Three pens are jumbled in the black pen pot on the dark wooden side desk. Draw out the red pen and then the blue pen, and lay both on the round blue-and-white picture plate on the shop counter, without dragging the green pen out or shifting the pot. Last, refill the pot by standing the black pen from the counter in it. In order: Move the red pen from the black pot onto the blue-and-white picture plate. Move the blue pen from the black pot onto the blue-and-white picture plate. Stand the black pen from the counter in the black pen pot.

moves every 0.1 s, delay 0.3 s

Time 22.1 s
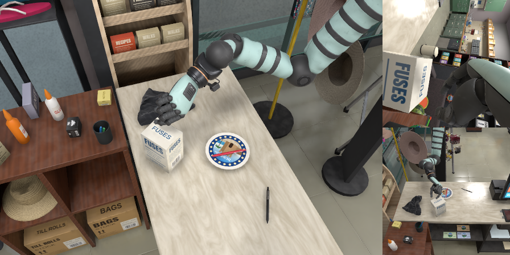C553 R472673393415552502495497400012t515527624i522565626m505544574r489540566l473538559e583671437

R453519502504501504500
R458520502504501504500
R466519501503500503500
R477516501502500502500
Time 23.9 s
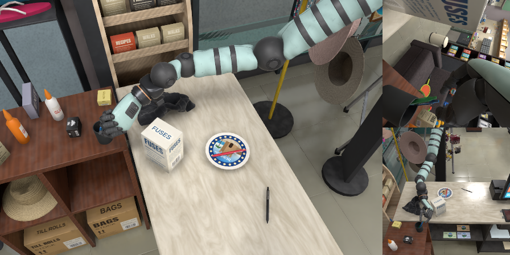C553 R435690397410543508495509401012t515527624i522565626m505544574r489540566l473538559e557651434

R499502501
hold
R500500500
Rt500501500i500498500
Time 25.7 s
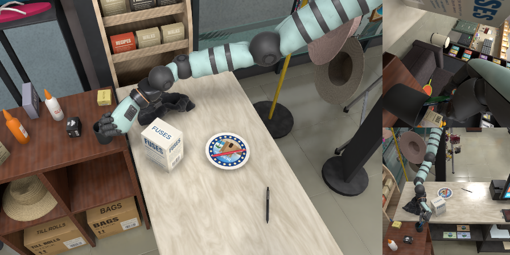C553 R433694398410543508495509401000t515535624i521553626m505544574r489540566l473538559e556650435

Rt503513496m500500497l500500498
Rm500500497r500500497l500500498
Rm500500497r500501497l500501498
hold
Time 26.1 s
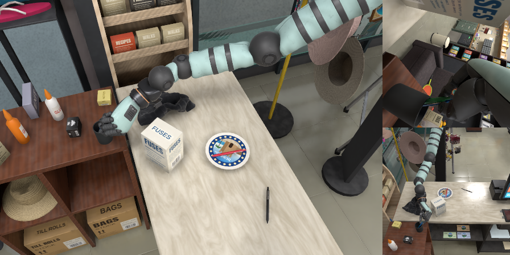C553 R433694398410543508495509400000t514536624i521552626m505544570r489540562l473538556e556650435

R500499500m500500497r500501497l500501498
R501497499
R502494497t504513496m500500497r500501498l500501498
R504490495
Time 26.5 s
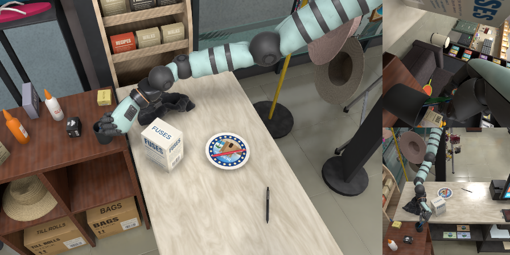C553 R433694398410543508495509401000t514536624i521552626m505544566r488541558l473539553e556650435

R505483493
R507478491
R508473489
R509470488
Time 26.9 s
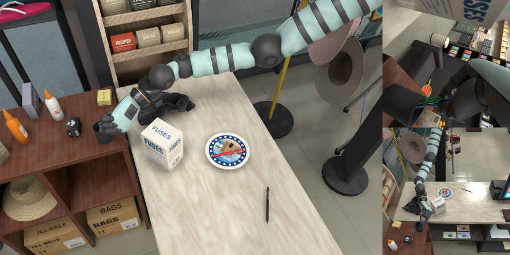C553 R434690397410543508495509401000t514536624i521552626m505544563r488542556l472540551e558652434

R510471488
R509473488
R507478490
R504484493
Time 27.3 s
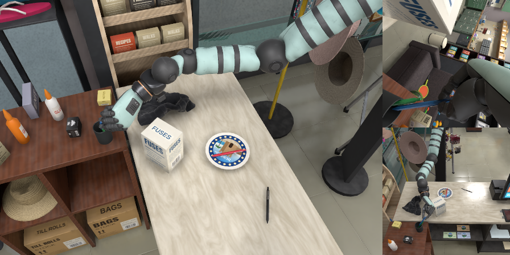C553 R438678392410543508495509401000t514536624i521552626m505544563r488542556l472540551e562655432

R503491496
R501496499
R500499500
hold
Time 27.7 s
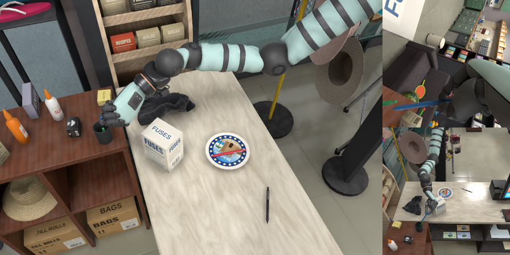C553 R441670388410543508495509401000t514536624i521552626m505544563r488542556l472540551e562656431

hold
B500502500
B500510500
B500521500
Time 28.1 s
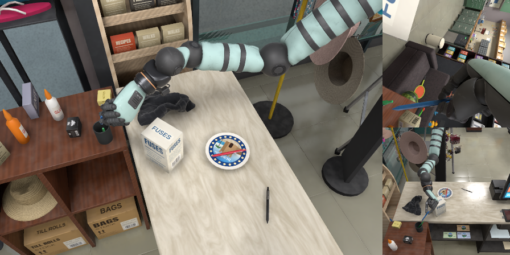C553 R441669388410543508495509401000t514536624i521552626m505544563r488542556l472540551e562656430

B500533501
B500544501
B500552501
B500558501
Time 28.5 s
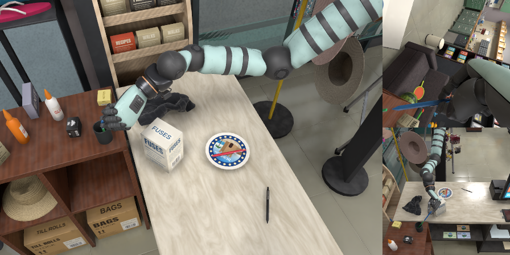C553 R443669382410543508496509400000t514536624i521552626m505544563r488542556l472540551e564656426

B499561501
B499563501
B500563501
R500500500t505513496m500501500r500501500 B500560501
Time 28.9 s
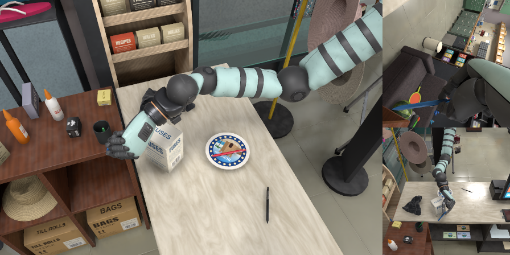C553 R452669355410543508496509400000t514536624i521552626m505544563r488542556l472540551e573656398

B500554501
B500547501
B500538501
B500528500
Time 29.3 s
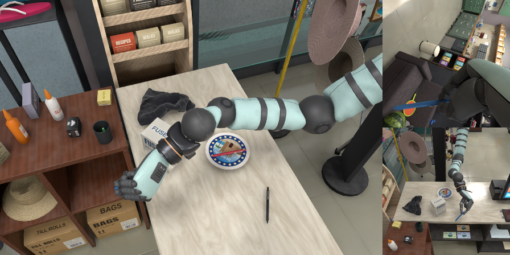C553 R461669329410543507496509400000t515536624i521552626m505545563r488543556l472540551e582656373

B500516500
hold
hold
hold
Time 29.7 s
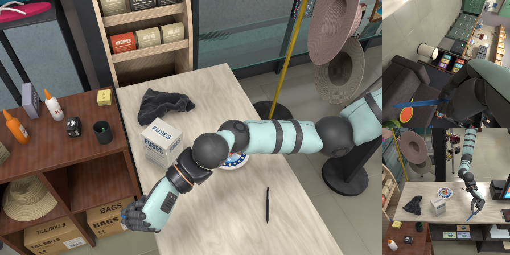C553 R466669316410543507496509400000t515536624i521552626m505545563r488543556l472540551e586656360

hold
hold
hold
R502501502499502499500
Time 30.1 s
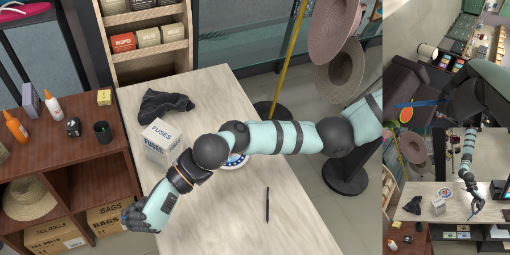C553 R465669317410543507496509400000t515536624i521552626m505545563r488543556l472540551e586656361

R504502504497504498500
R507503507496506497500
R509504511494509497500
R511506514492512496500
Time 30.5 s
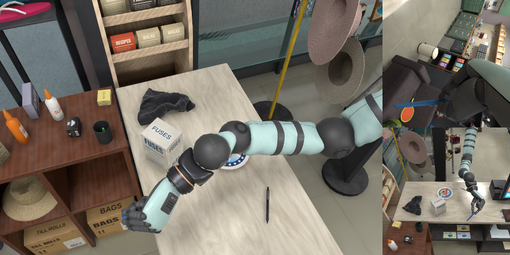C553 R466670317411545509493507400000t515536624i521552626m505545563r488543556l472540551e587657360

R513507516491514494500
R513506516491514494500
R513505516491514495500
R514506516490515495500
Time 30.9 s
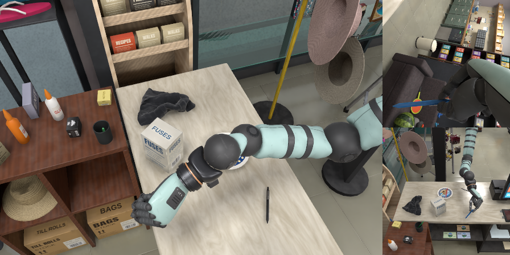C553 R470672323416551517479498402000t515536624i521552626m505545563r488543556l472540551e592661361

R514507516490515495500
R513507517490514495500
R513506517490514496500
R513506517490514496500
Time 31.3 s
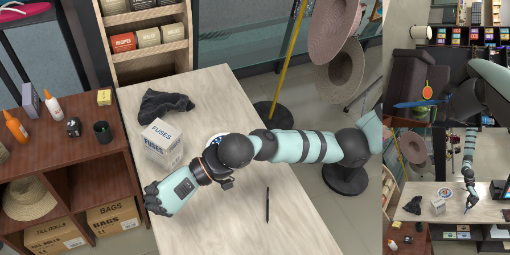C553 R478675331426562527455485412000t515536624i521552626m505545563r488543556l472540551e602668360

R513506516489514496500
R512506517489514497500
R513506517490514497500
R514507517489514496500
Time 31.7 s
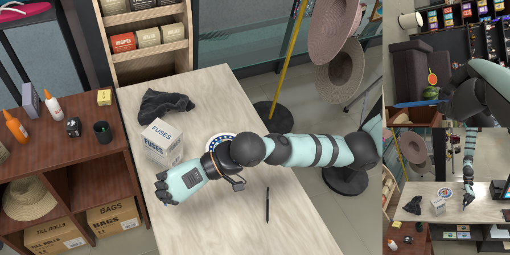C553 R483678338436570530439476425000t515536624i521552626m505545563r488543556l472540551e608671361

R513506517489514497500
R512506518489515498500
R513506517489515498500
R513507517489514498500
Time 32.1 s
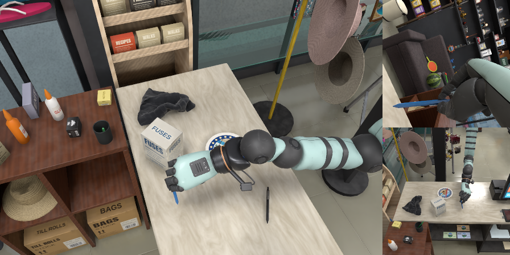C553 R490681346447579529422467447000t515536624i521552626m505545563r488543556l472540551e615674361

R513507517489514498500
R513507518489514498500t503513496
R512506517489514498500
R512506518489514499500
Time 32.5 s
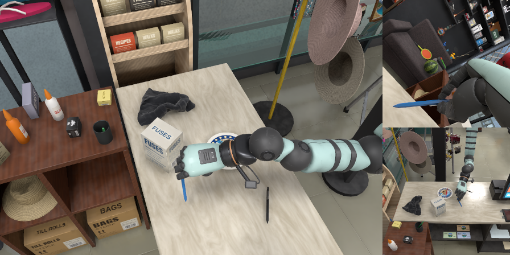C553 R497685354455586525412462473000t515536624i521552626m505545563r488543556l472540551e620676361

R513506518489514499500
R514507518489514499500
R513507518489514500500
R513507518489514500500
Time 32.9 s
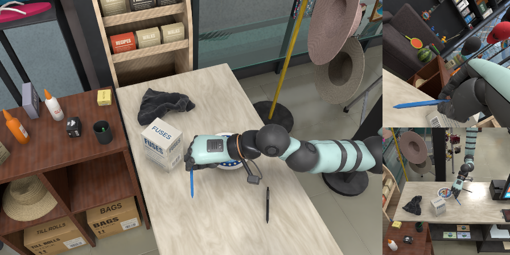C553 R503688362462591518408461499000t515536624i521552626m505545563r488543556l472540551e624677362

R513506518489514500500
R513507517489514500500
R514507517489514500500
R514507517489514501500
